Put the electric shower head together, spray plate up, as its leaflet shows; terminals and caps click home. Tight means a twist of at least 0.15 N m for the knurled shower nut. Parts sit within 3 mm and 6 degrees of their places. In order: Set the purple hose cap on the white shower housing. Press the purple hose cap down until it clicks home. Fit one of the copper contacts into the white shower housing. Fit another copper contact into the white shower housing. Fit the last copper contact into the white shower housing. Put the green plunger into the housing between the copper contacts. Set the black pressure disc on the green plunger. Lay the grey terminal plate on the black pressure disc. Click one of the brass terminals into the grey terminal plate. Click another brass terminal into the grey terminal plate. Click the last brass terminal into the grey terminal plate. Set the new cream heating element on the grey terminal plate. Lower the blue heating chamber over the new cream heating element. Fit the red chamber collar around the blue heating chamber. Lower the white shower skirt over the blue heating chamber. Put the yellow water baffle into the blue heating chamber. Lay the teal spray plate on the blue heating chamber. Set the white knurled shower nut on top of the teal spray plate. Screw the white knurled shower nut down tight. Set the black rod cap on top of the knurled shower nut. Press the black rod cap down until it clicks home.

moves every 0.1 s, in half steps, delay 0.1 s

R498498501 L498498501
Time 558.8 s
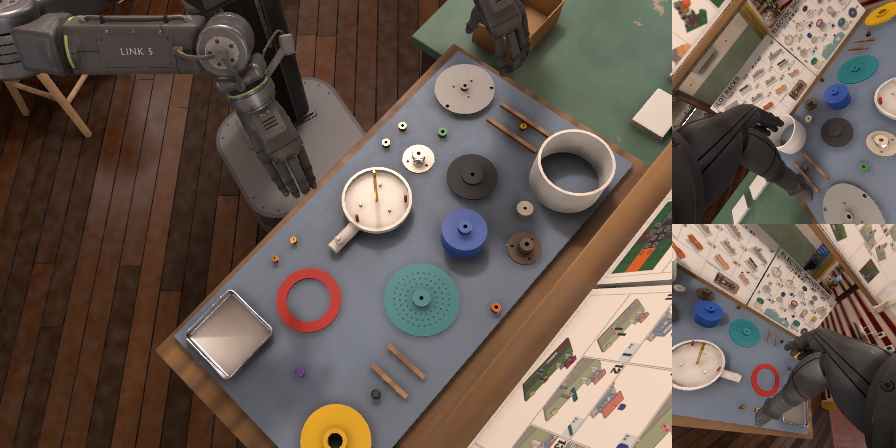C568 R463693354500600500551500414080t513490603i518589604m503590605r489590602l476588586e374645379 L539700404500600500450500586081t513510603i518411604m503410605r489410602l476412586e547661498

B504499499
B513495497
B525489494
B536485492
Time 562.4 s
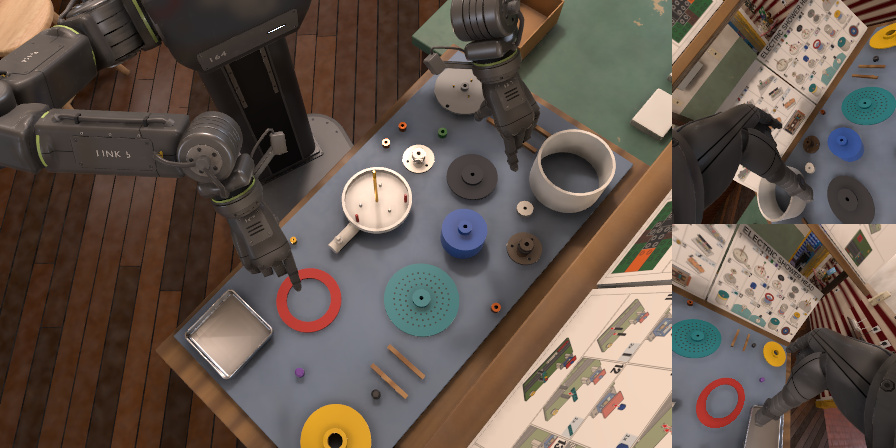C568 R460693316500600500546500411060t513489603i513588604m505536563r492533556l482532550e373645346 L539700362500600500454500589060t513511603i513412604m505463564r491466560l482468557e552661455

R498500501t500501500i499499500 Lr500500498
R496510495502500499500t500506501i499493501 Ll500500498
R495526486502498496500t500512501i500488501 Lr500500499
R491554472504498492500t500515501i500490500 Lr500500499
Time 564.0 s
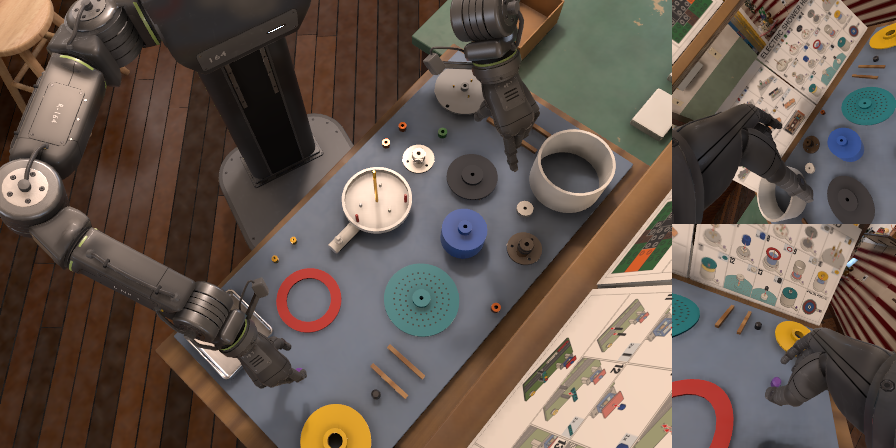C568 R456747287526595518553501415024t513514605i513565606m506536562r492534556l482532550e371679336 L539700362500600500454500589060t513511603i513412604m505463562r491466555l482467551e552661455

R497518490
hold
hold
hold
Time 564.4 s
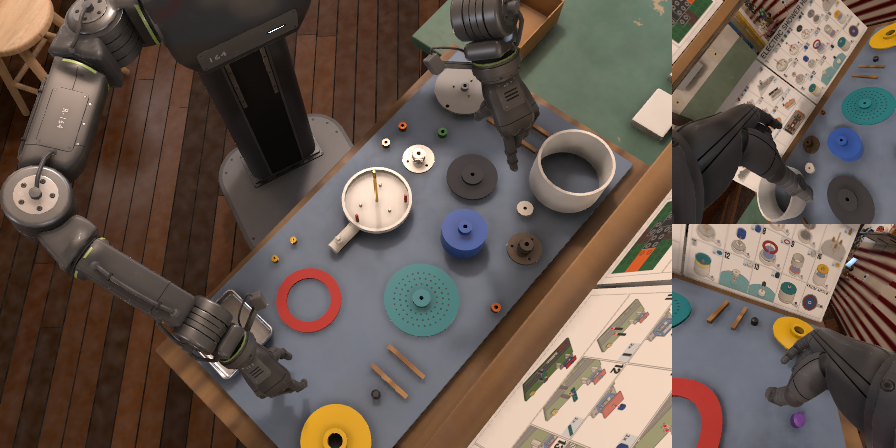C568 R456751285529594518553500415024t513514605i513565606m506536562r492534556l482532550e372683336 L539700362500600500454500589060t513511603i513412604m505463562r491466555l482467551e552661455

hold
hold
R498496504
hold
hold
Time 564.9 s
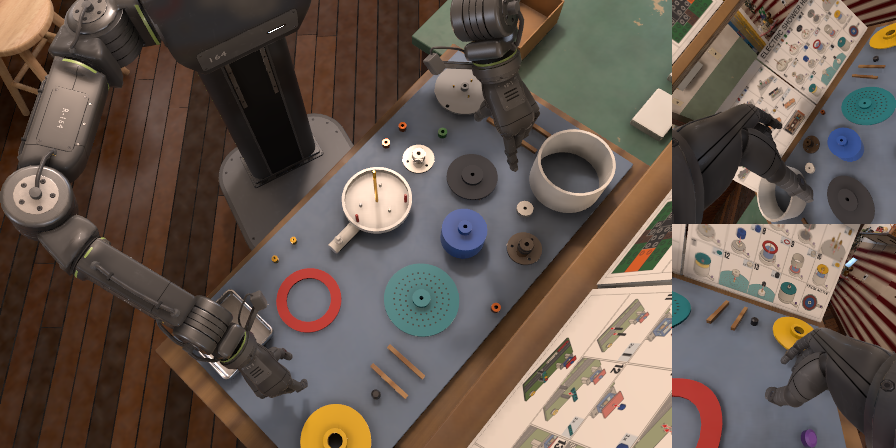C568 R456751285529594518553500415024t513514605i513565606m506536562r492534556l482532550e372683336 L539700362500600500454500589060t513511603i513412604m505463562r491466555l482467551e552661455

hold
R497486502
R492474503500502500500
R488474504500512500500
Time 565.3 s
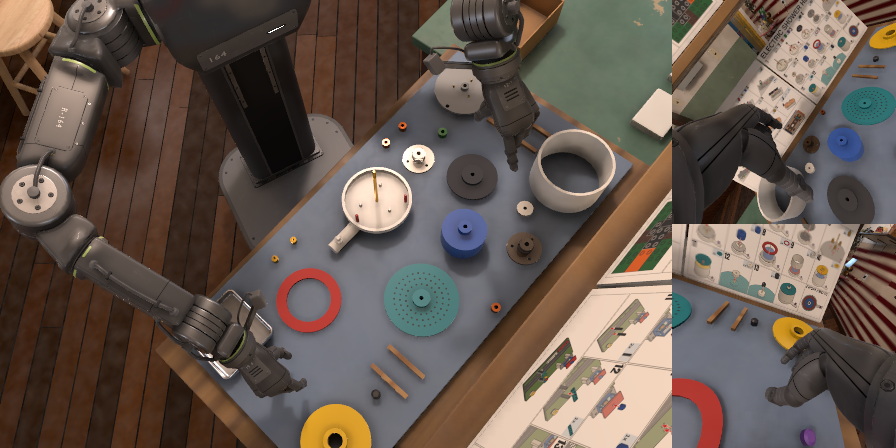C568 R455749285529594518553500415024t513514605i513565606m506536562r492534556l482532550e371682336 L539700362500600500454500589060t513511603i513412604m505463562r491466555l482467551e552661455

R481482504500524500500
R475494504500536500500
R470502503500542500500
R465506504500546500500e484492505
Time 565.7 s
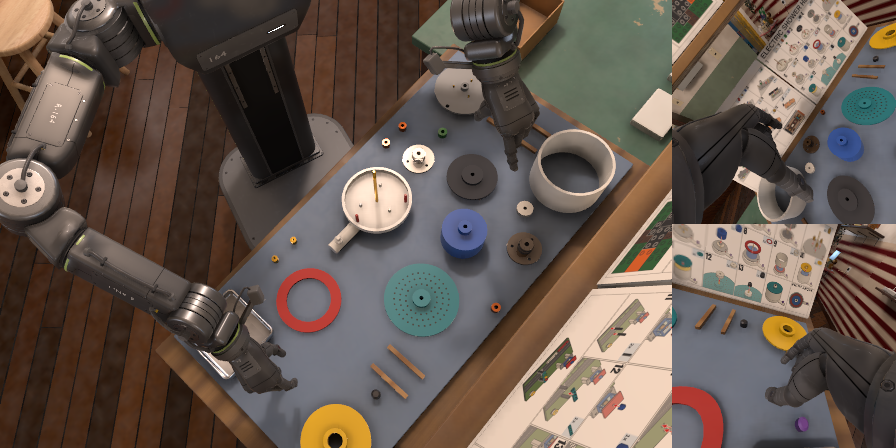C568 R452747285531594513540500408024t513514605i513565606m506536562r492534556l482532550e369679336 L539700362500600500454500589060t513511603i513412604m505463562r491466555l482467551e552661455

R465506504500546500500
R465506504499546498500
R464508505499546498500
R464508505500548500500
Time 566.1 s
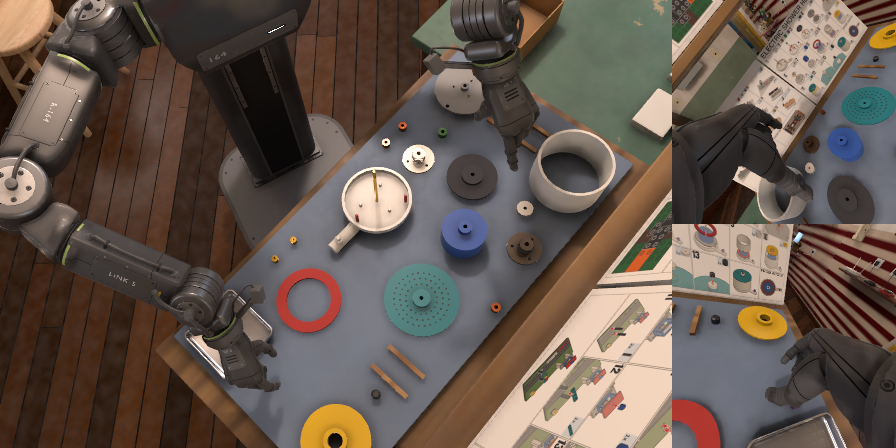C568 R446748285534594504513500401024t513514605i513565606m506536562r492534556l482532550e365679337 L539700362500600500454500589060t513511603i513412604m505463562r491466555l482467551e552661455

R465508504502548499500
R465508504500548500500
R465508504500546500500e504502499
R470506503500542500500e506502498
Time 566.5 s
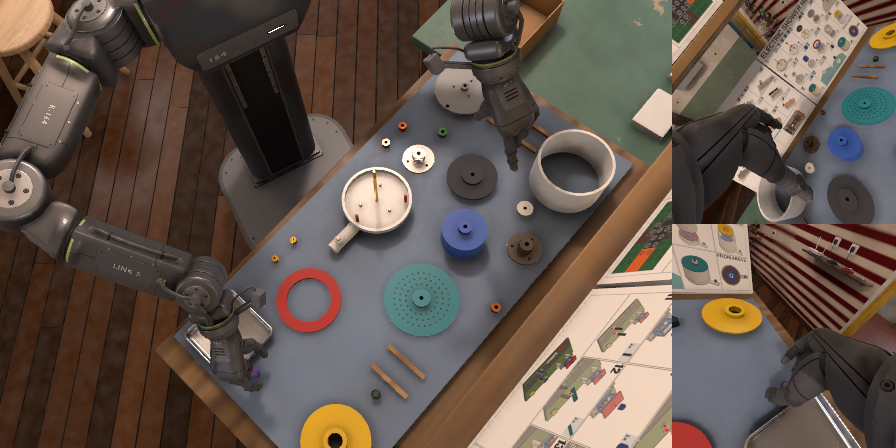C568 R440750285534594495484500401024t513514605i513565606m506536562r492534556l482532550e363681338 L539700362500600500454500589060t513511603i513412604m505463562r491466555l482467551e552661455

R475504504500534500500e510500497
R482502503500522500500e506504498
hold
hold
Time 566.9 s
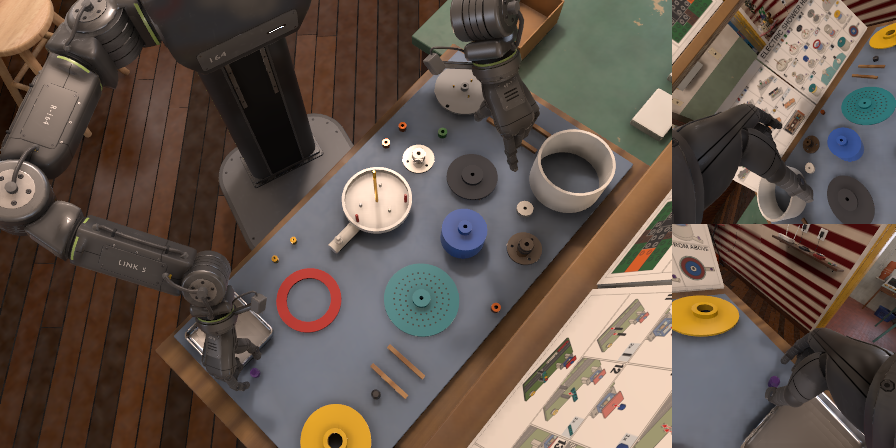C568 R436751285533594488466500406024t513514605i513565606m506536562r492534556l482532550e364682337 L539700362500600500454500589060t513511603i513412604m505463562r491466555l482467551e552661455

hold
R498512501501500502500t500503500i500497500 L500510490498498501500t500497501i499503501
R501526502t500505500i500494500 L500524477496496505500t500492501i499509501
R501536502t500505500i500494500 L502546456494494509500t500489501i500512501
R500534500t500505500i500494500 L504564439493492510500t500488500i500511500
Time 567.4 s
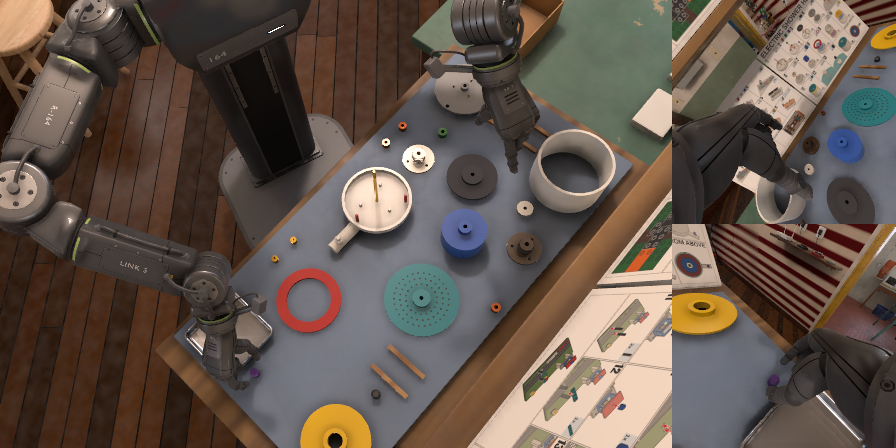C568 R436754285532594488465500406019t513517605i513561606m506536562r492534556l482532550e365684337 L539703359498600499453500588051t513505605i513419606m505463562r491466555l482467551e552662452

R498522501t500504500i500494500 L505578426491492514500t500489500i500510500
Rt500504500i500494500 L505584421489490516500t500488500i500510500e493528430
Rt500504500i500493500m499500500 L505588416488490517500t500496500i500503500l501500499e490532430
Rt500505500i501493500 L505590416486488515500t500492499i500507499m500500498r500500498l501500498e485538424
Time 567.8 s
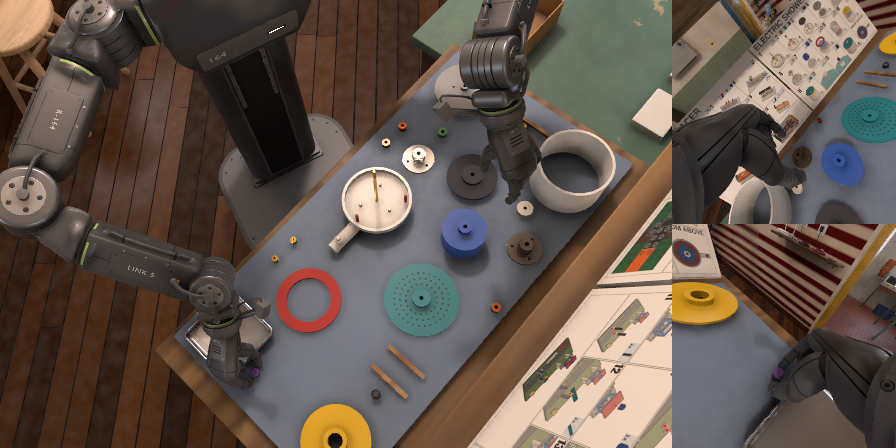C568 R436758284532594489465500406011t513522605i513554606m506536562r492534556l482532550e366685337 L540714348491599495449500586032t513492605i513431606m505463562r491466555l482467551e551666444

R500500503t500505500i501493500 L505592416486488515500t500498500i500503500m501500500r501500500l500500499e482548423
Rt500501499i501496499 L505590414488488517500t500501500i500501500r500500501e477550422
Rt500505498i501493497m500500499r500500499 L505590414488488517500t500496500i500505500r500500501
Rt501510497i502489496m500500497r500500497l501501498 L506590415486488515500t500498500i500500499l500500501
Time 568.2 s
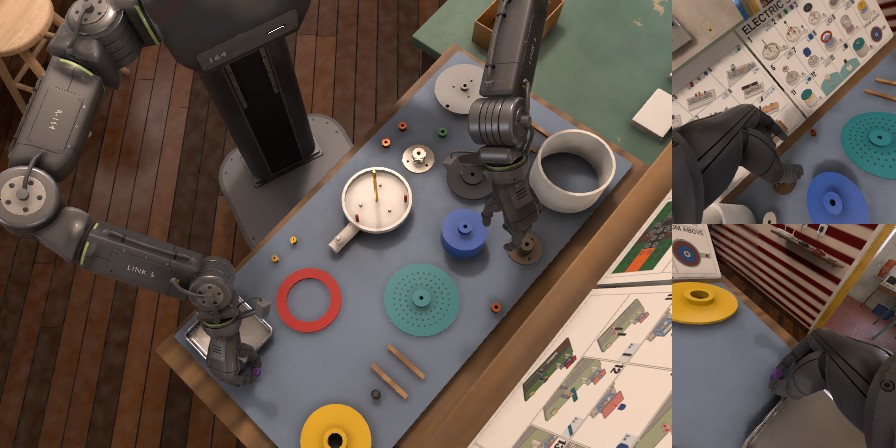C568 R436758285532594488465500406006t513524605i513549606m505536562r492534556l482532550e366685337 L541730333482598488443500583026t513488604i513436605m506463562r492466555l482467549e549672431

Rt501514496i501489495 L504588419488490514500i500499500
R498496501i501490496m500500497l501500498 L505580426488490514500
R500484503i502490496m500500497r500500498l500500498 L504562442490492510500
R503470508i502489496r500500498 L501544459493492508500
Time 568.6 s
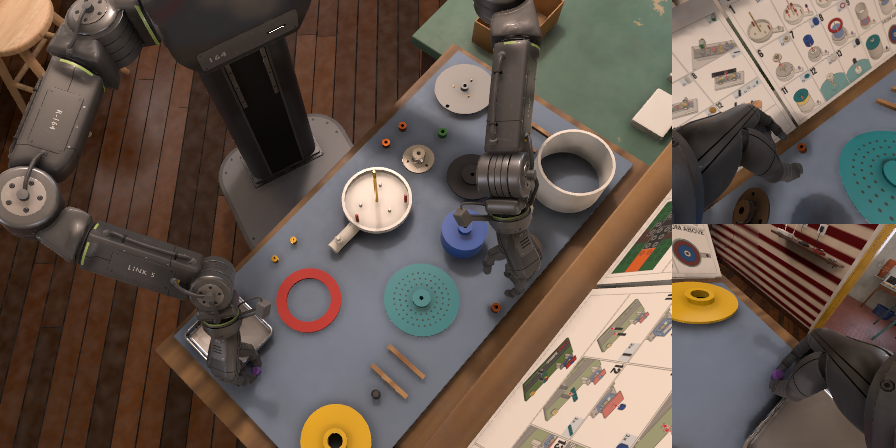C568 R436758284532594489465500406005t512525604i513548605m505537559r492534553l483533547e365685337 L542747316473594480438499579024t513486604i513435605m506463562r492466555l482468550e541686416

R510464520498494501500m500500497r500500498l500500498 L500524477495496504500
R519468536498486501500
R534474555500474500500t502513497m501500498r500500498l500501498e497484502
R548478574500466500500t503513497m501500498r500500498e500486500
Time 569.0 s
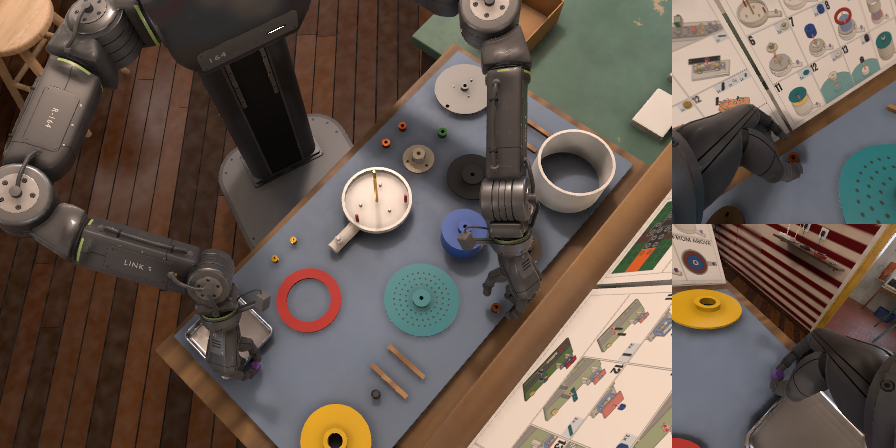C568 R438752288532594489470500405005t512525604i514548605m505537556r492534550l482533545e364682337 L543751312471593477436499577024t513486604i513435605m506463562r492466555l482468550e539689413

R557480589500458500500e504486499 L500498503
R564480597500456500500m500501498r500501498l500501499e506488498
R566478601502454499500e510488497
R566478601502454499500e519486496
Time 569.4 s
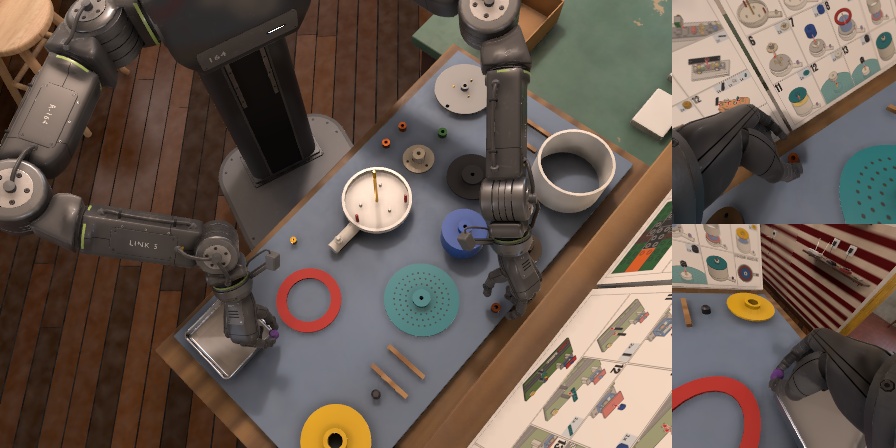C568 R448749304533594497494499400005t514525605i514548605m506537554r492535548l482535544e365680337 L543751312471593477436500577024t513486604i513435605m506463562r492466555l482468550e539689413

R566480601502454499500
R566478601500454500500t501512496r499501499l500500499
R564480602500454500500
R566478601500454500500e544486492
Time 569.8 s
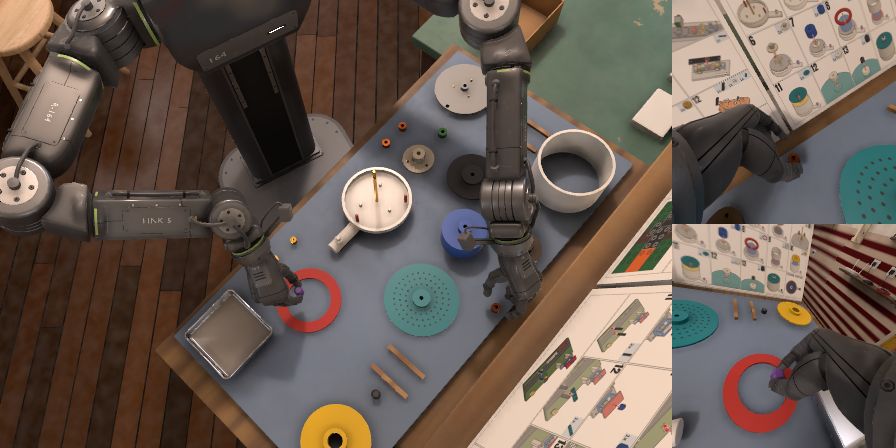C568 R459745321533594507521499402005t514525604i514548605m506538553r491535547l482535543e369678336 L543751312471593477436500577024t513486604i513435605m506463562r492466555l482468550e539689413

R562480596502456499500e545482493
R556484588502460499500
R545496569502466499500
R532506549500476500500
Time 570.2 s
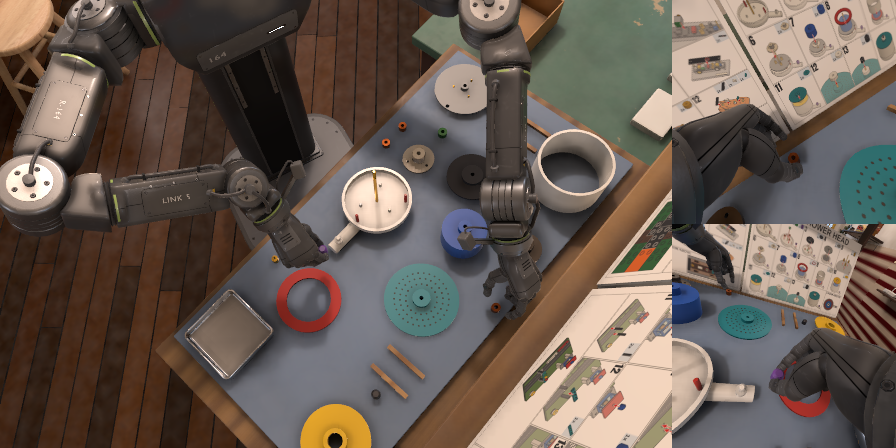C568 R470742338530594515545500411005t513525604i514548605m506538553r491536547l481535542e377676335 L543751312471593476436500577024t513486604i513435605m506463562r492466555l482468550e539689413

R518522531500486500500
R509530518
R503526510
hold
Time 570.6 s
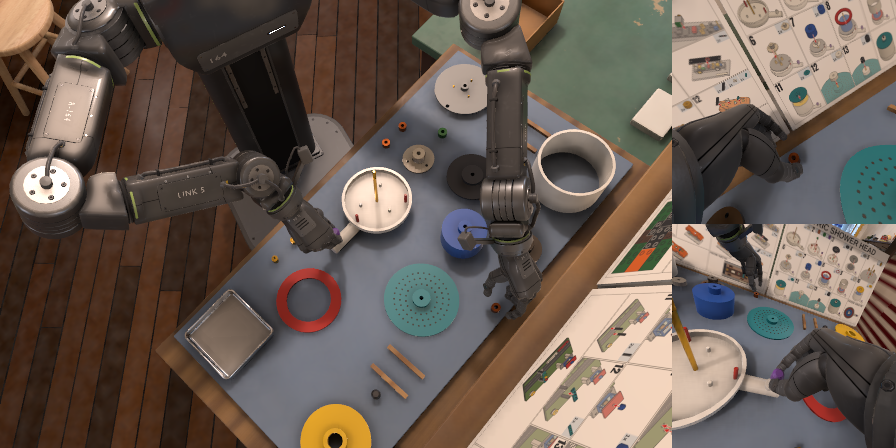C568 R473746343529594518553500415005t513525604i514548605m506538553r491536547l481535542e380679335 L543751312471593476436500577024t513486604i513435605m506463562r492466555l482468550e539689413

hold
hold
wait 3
L496496505
hold
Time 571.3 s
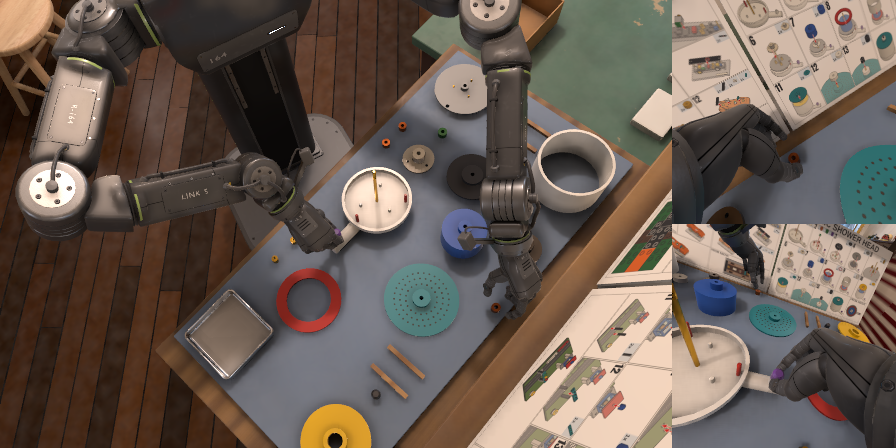C568 R473747344529594518553500415005t513525604i514548605m506538553r491536547l481535542e380680335 L543751312471593476436500577024t513486604i513435605m506463562r492466555l482468550e539689413

hold
hold
hold
R500502497504498505500
R501504494507498510500
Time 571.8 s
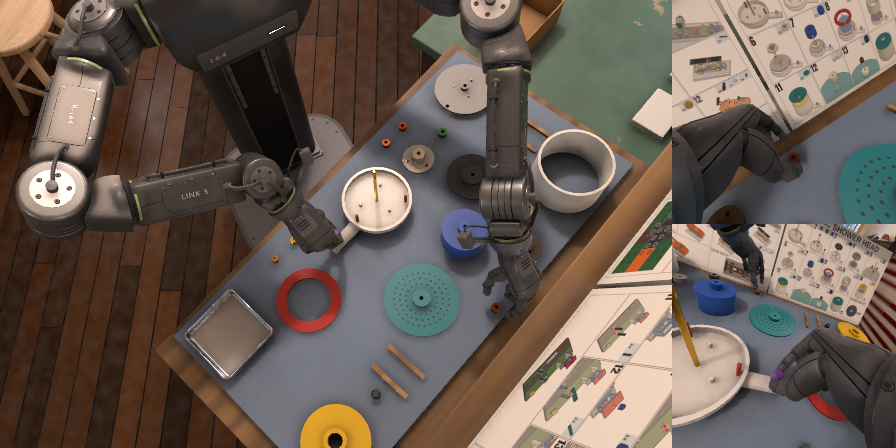C568 R473747344529594518553500415005t513525604i514548605m506538553r491536547l481535542e380680335 L543751312471593476436500577024t513486604i513435605m506463562r492466555l482468550e539689414

R501508494
R502510499
R498514501
R500514503e510504500
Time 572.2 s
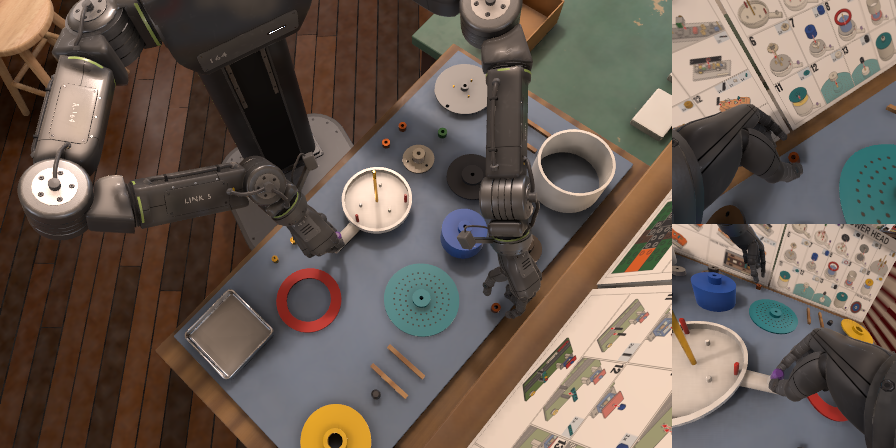C568 R473749343525595521553505416005t513525604i514548605m506538553r491536547l481535542e382679335 L543751312471593476436500577024t513486604i513435605m506463562r492466555l482468550e539689414

Le495496494
hold
R498500501
hold
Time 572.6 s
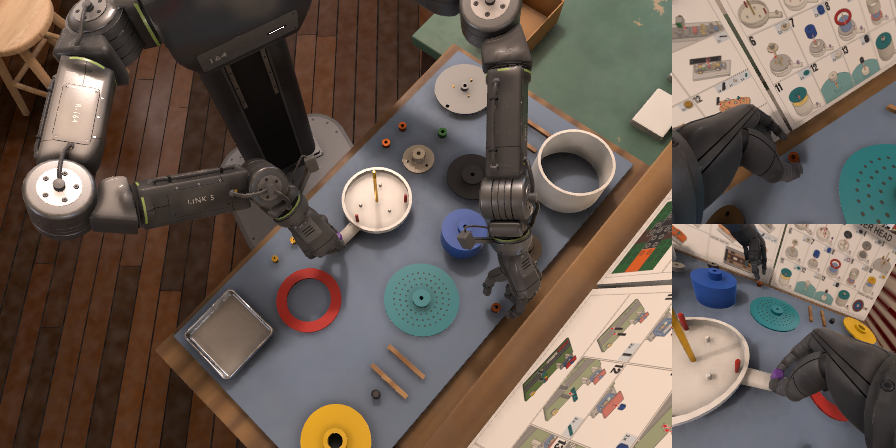C568 R474751343525595521553505416005t513525604i514548605m506538553r491536547l481535542e383678335 L543751312471593476436500577024t513486604i513435605m506463562r492466555l482468550e539688413

hold
Rt501510497i501492497
Rt500503499i500497499
Rt500499500i500501500
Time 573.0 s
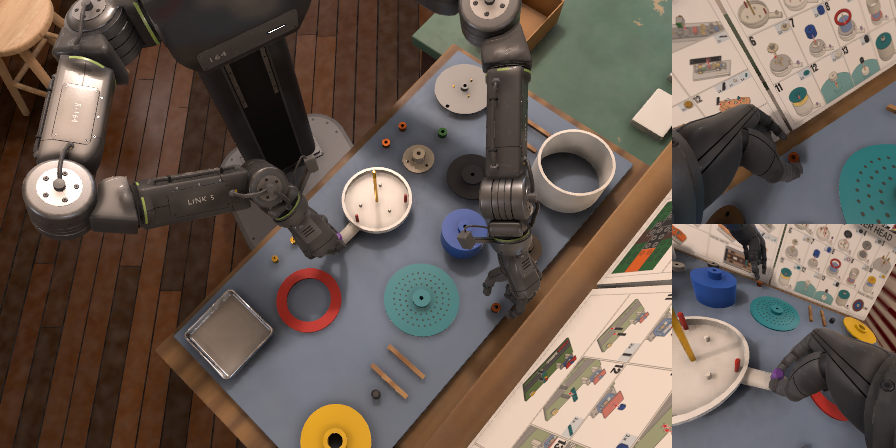C568 R473751343525595521553505416005t513525604i513548605m506538553r491536547l481535542e383679335 L543751312471593476436500577024t513486604i513435605m506463562r492466555l482468550e539688413

R498498501t500499500i500501500
R498490501t500498500i500502500
R497480502t500498500i500502500
R496474505t500497500i500503500
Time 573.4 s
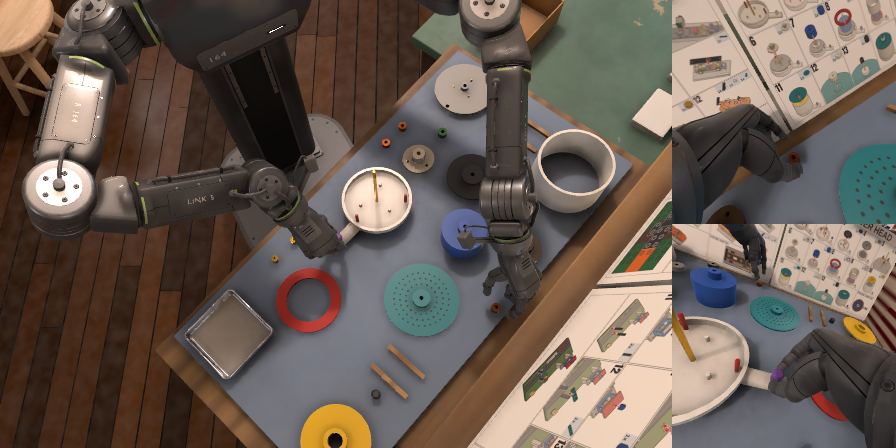C568 R473750343525595521553505416009t513523604i513550605m506538553r491536547l481535542e382678335 L543751312471593476436500577024t513486604i513435605m506463562r492466555l482468550e539688413

R494474512t500499500i500505500m500500502r500499502l500500501
R490482520t500501500m500500504r500499505l501498504
R486488525i499503500m500500505r500499504l500499503
R487496522m499500505l501499505
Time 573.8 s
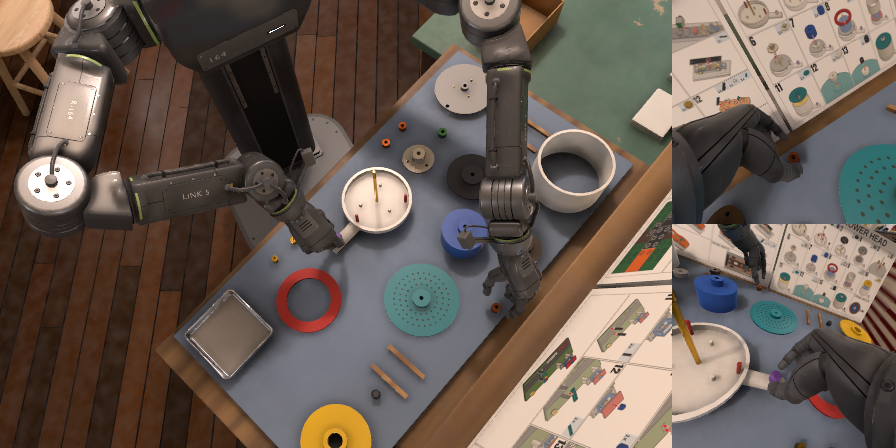C568 R473746344525595521553505415012t513521604i513555605m506538555r491535549l482534544e381676335 L543751312471593476436500577024t513486604i513435605m506463562r492466555l482468550e539688413

R491502514r501498503
R495506506t499500500l501499503
R498510504m500500502r500499502
R498518501r500500501l500500501
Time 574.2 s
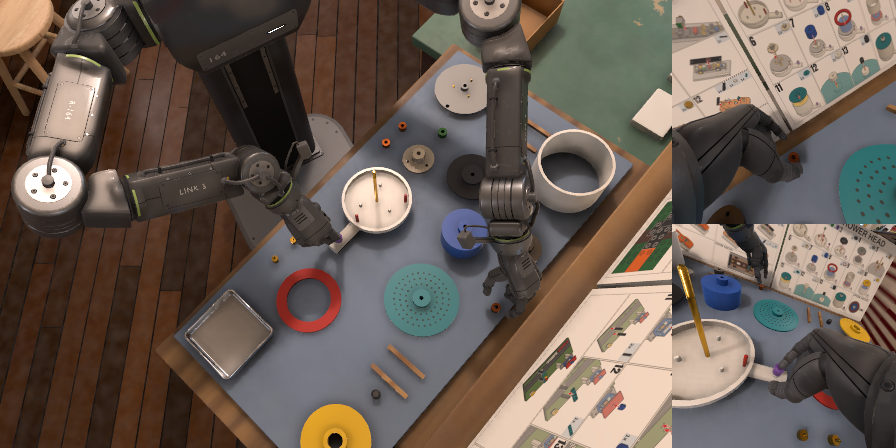C568 R471747347525595521553504416012t513522604i513556605m505537560r492533553l482533549e380677335 L543751312471593476436500577024t513486604i513435605m506463562r492466555l482468550e539688413

R500526503r500501501
R500532503m500500501
R498538504r500501501
R499536506504500502500m500499501
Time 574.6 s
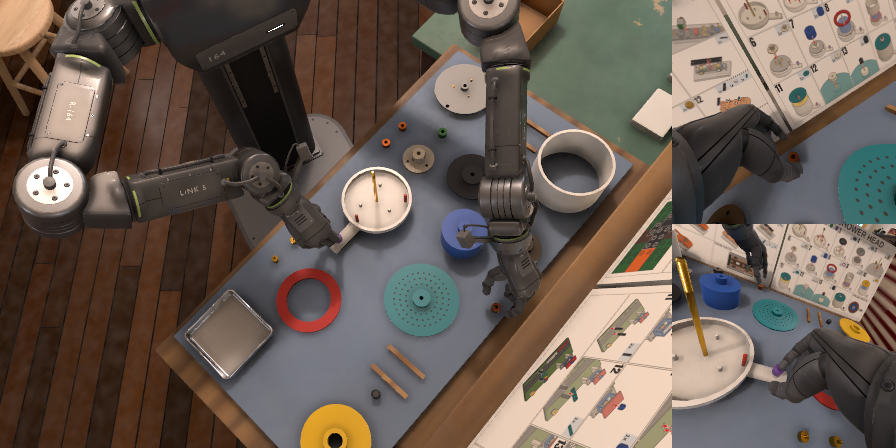C568 R471748346526595519553502415010t512522604i513553604m505537561r492533555l482533550e380679335 L542751312471593476436500577024t513486604i513435605m506463562r492466555l482468550e539688413

R499532508i499505502
R497512510i498507503
R497494510i498509504
R499492508i498509504e506486501
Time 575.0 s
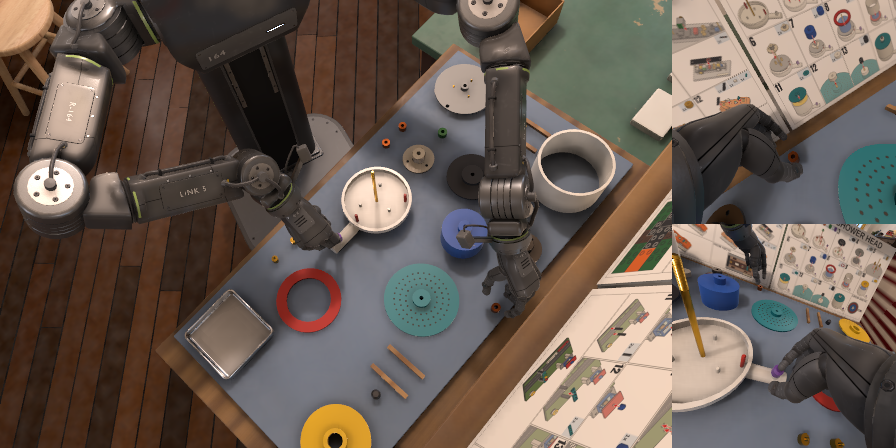C568 R471748346526595519553502415009t512522604i514552603m505536562r492534555l482533550e380679335 L543751312471593476436500577024t513486604i513435605m506463562r492466555l482468550e539688413

Ri499508503
hold
hold
Ri499504500
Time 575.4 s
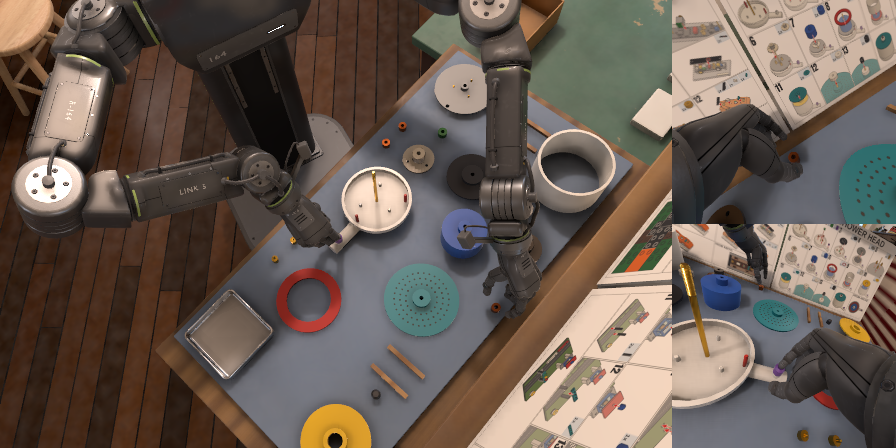C568 R471746347525595520553504415012t512522604i512558607m505536562r492534555l482533550e380677335 L543751312471593476436500577024t513486604i513435605m506463562r492466555l482468550e539688413

Ri499503499
R500504503i499502499 L498500501
R500508503501500502500
R500518503i500501500
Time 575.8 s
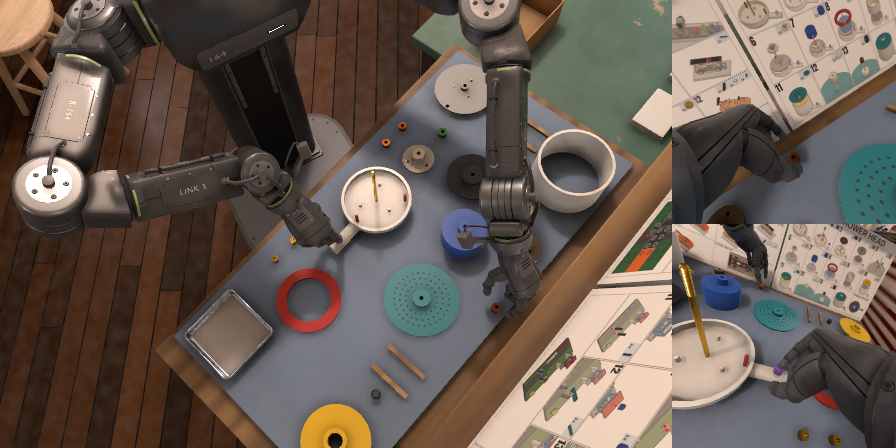C568 R471747347525595521553504415012t512522604i512558606m505536562r492534555l482533550e380677335 L543751312471593476436500577024t513486604i513435605m506463562r492466555l482468550e539688413

R498530501
R498538504i500501500
R498546504
R499546506
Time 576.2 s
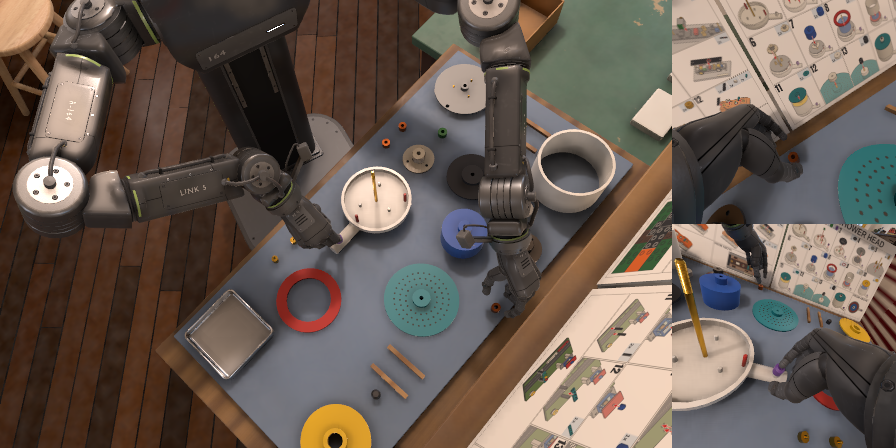C568 R471748346526595519553503415011t512522604i513556604m505536562r492534555l482533550e380678335 L542751312471593476436500577024t513486604i513435605m506463562r492466555l482468550e539688413

hold
R497526510i498504504
R496504511i497506504
R496494511i497506504e503484500
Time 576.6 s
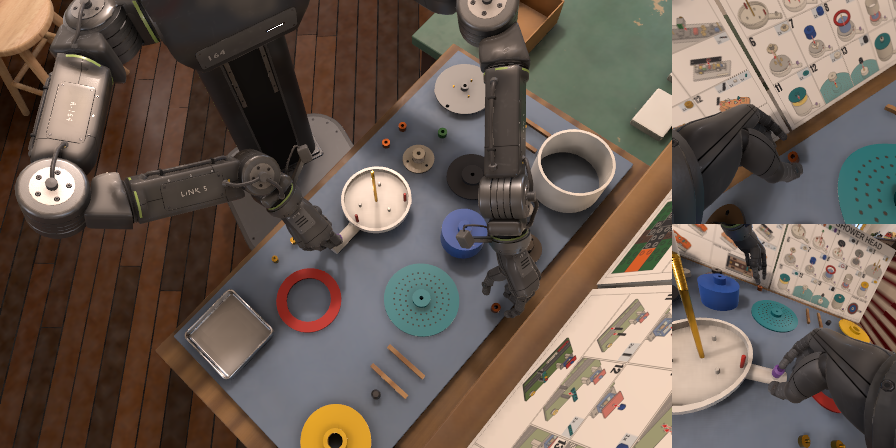C568 R471748346526595518553502415010t512522604i514554604m505536562r492534555l482533550e380679335 L542751312471593476436500577024t513486604i513435605m506463562r492466555l482468550e539688413

R497498510i498506503
hold
R498502504
Ri499503500
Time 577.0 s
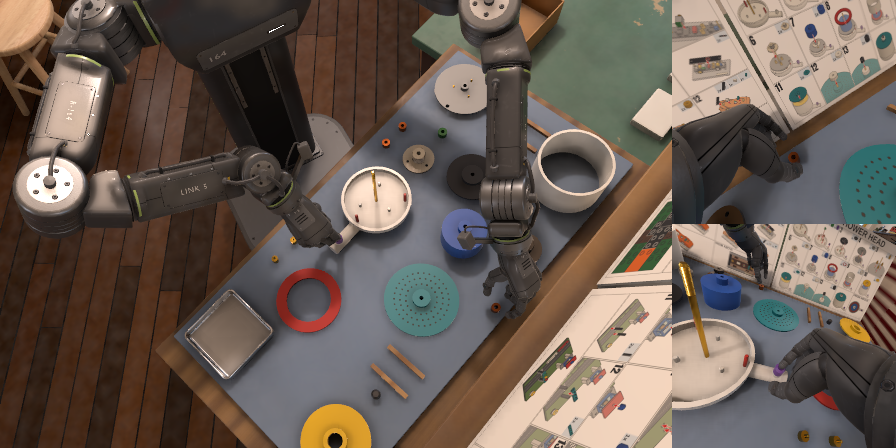C568 R471747347525595520553504415012t512522604i512557607m505536562r492534555l482533550e381677335 L543751312471593476436500577024t513486604i513435605m506463562r492466555l482468550e539688413

hold
hold
R494488499t500498500i499504499 L498512501t500495500i500505500
R488474497t500492500i500510499 L498526501
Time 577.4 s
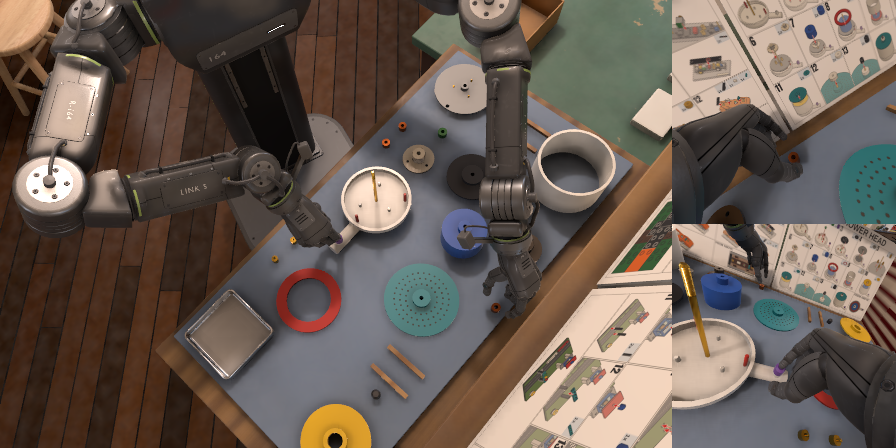C568 R471747347524595521553505415012t512522604i512558607m505536562r492534555l482533550e381677335 L543751312471593476436500577024t513486604i513435605m506463562r492466555l482468550e539688413

R469462486i500511498 L498536501i500505500
R446456475i501504499 L498534501t500496500i500505500
R419452463i500499500e402466524 L497522502t500496500i500506500
R401446452i500497500e387464536 L497510502500498500500t500496500i500506500
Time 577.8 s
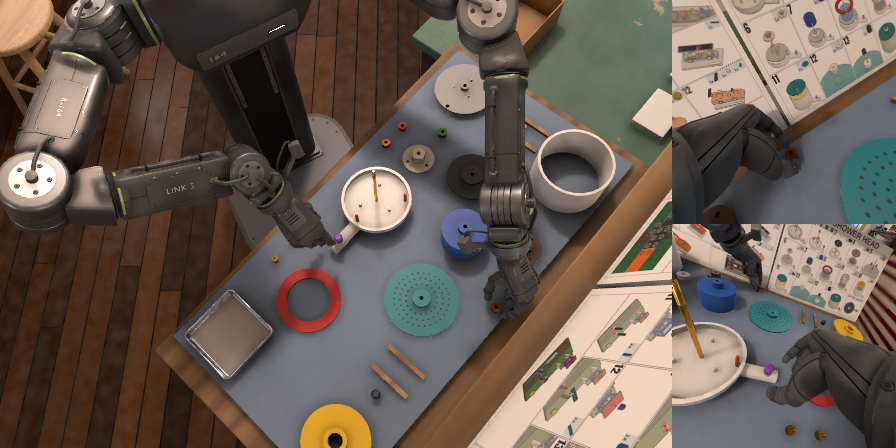C568 R465740344524595521553505415024t512515604i512567605m505536562r492534555l482533550e370672337 L543757312471593477436500577015t513480604i513442606m506463562r492466555l482468550e537692412

R390440448i500498500 Lt499496500i500506500
R389438446 Lt500496500i501506500m499500500
R386440446 Lt500496500i501506500
R389440446 Lt500496500i501506500
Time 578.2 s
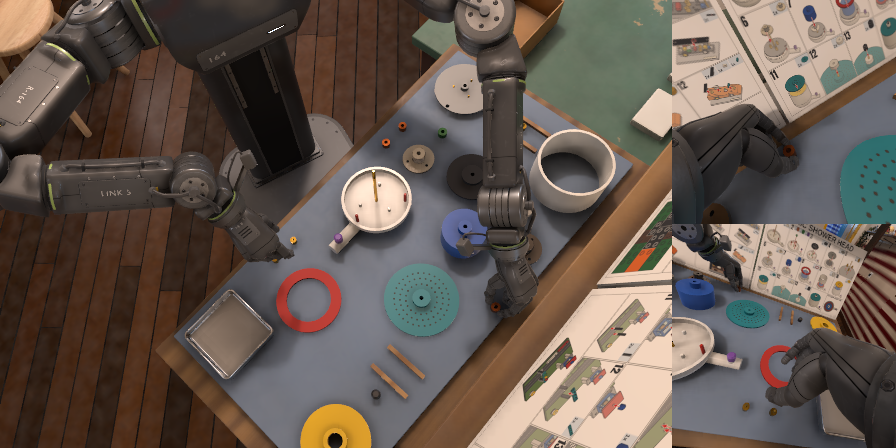C568 R447730334525595521553505415023t512514604i512565605m505536562r492534555l482533550e347668346 L543758312471593476436499577006t513475605i513450606m505463562r492466555l482468550e537692412

R392442446 Lt500497499i500504498
R400444450 Lt501492498i501508497m500500498r500500499l501499498
R417454460 Lt501488496i502511495m500500497r500500497
R438466471 L500498503t501487496l501500498
